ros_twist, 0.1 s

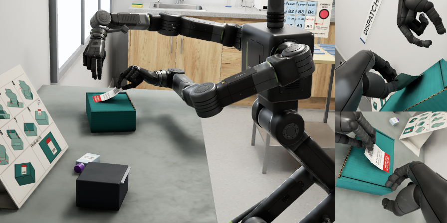R 643 -207 990, 0 0 -100, 33 94 -1, 24, tips 15 27 124, 24 66 125, 6 66 125, -10 40 66, -21 40 60. L 577 -88 974, 81 25 -53, -55 1 -84, 0, tips 14 -40 124, 23 -51 125, 7 -51 126, -10 -43 56, -22 -42 51. Base. Camera 893 1793 1490, -25 -92 -30, -97 24 4

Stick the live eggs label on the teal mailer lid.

right_twist: {linear: {x: 0.014, y: 0.085, z: -0.007}, angular: {x: 0.00, y: 0.00, z: 0.00}}
right_gripper: {position: 0.024}
right_thumb: {thumb_x: 0.000, thumb_y: 0.000, thumb_z: 0.000}
right_index: {index_x: 0.000, index_y: 0.000, index_z: 0.000}
right_middle: {middle_x: 0.000, middle_y: 0.000, middle_z: 0.000}
right_ring: {ring_x: 0.000, ring_y: 0.000, ring_z: 0.000}
right_little: {little_x: 0.000, little_y: 0.000, little_z: 0.000}
left_twist: {linear: {x: -0.008, y: 0.002, z: -0.048}, angular: {x: 0.00, y: 0.00, z: 0.00}}
left_gripper: {position: 0.000}
left_thumb: {thumb_x: 0.000, thumb_y: 0.000, thumb_z: 0.000}
left_index: {index_x: 0.000, index_y: 0.000, index_z: 0.000}
left_middle: {middle_x: 0.000, middle_y: 0.000, middle_z: 0.000}
left_ring: {ring_x: 0.000, ring_y: 0.000, ring_z: 0.000}
left_little: {little_x: 0.000, little_y: 0.000, little_z: 0.000}
cmd_vel: {linear: {x: 0.000, y: 0.000}, angular: {z: 0.00}}
